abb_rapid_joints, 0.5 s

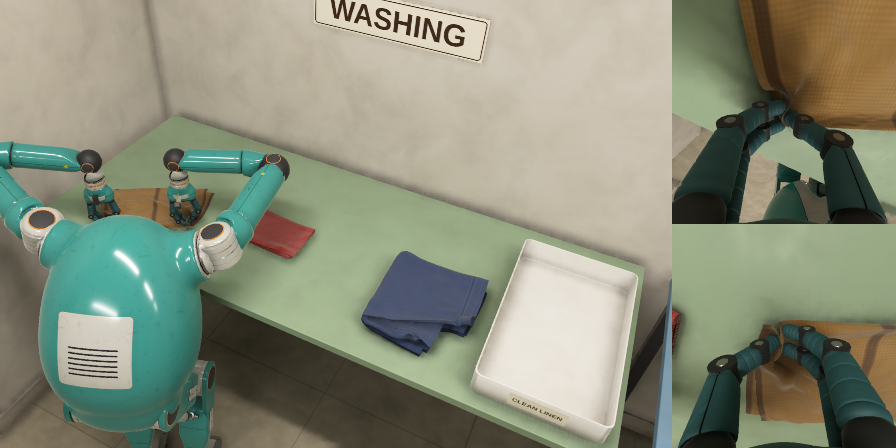R joints 121 50 -74 117 97 -90 -6, 416 -36 19, 0 -1 -100, -17 99 -1, 0, tips 0 -12 144, 12 6 147, -12 4 146. L joints 129 88 -90 138 -79 78 -4, 376 212 20, 0 -1 -100, 17 -99 1, 0, tips 0 8 146, 12 -6 146, -12 -5 147. Torso joints 316. Base. Camera -1011 -591 1297, 75 4 -66, 8 -100 3
T_ROB_R: MoveAbsJ [120.9,50.2,-74.2,117.0,96.6,-89.7,-6.0], vmax, fine, tool0;
T_ROB_R: g_MoveTo 0.0;
T_ROB_R: Set_thumb [0.0,-11.7,144.1];
T_ROB_R: Set_index [11.5,5.6,146.6];
T_ROB_R: Set_middle [-11.5,3.8,146.0];
T_ROB_L: MoveAbsJ [129.0,88.2,-90.4,138.0,-79.0,78.3,-4.4], vmax, fine, tool0;
T_ROB_L: g_MoveTo 0.0;
T_ROB_L: Set_thumb [0.0,8.1,145.9];
T_ROB_L: Set_index [11.5,-6.0,146.3];
T_ROB_L: Set_middle [-11.5,-5.1,146.5];
Set_torso [316.0];
Set_base [0.0,0.0,0.0];

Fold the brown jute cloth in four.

T_ROB_R: MoveAbsJ [120.4,51.2,-74.2,117.5,96.4,-89.7,-6.6], vmax, fine, tool0;
T_ROB_R: g_MoveTo 62.9;
T_ROB_R: Set_thumb [0.0,-41.2,144.9];
T_ROB_R: Set_index [11.5,40.9,145.2];
T_ROB_R: Set_middle [-11.5,41.4,145.2];
T_ROB_L: MoveAbsJ [128.5,89.4,-90.5,138.2,-79.2,78.4,-5.5], vmax, fine, tool0;
T_ROB_L: g_MoveTo 53.5;
T_ROB_L: Set_thumb [0.0,34.4,144.8];
T_ROB_L: Set_index [11.5,-38.5,146.1];
T_ROB_L: Set_middle [-11.5,-36.7,146.5];
Set_base [0.0,0.2,0.0];
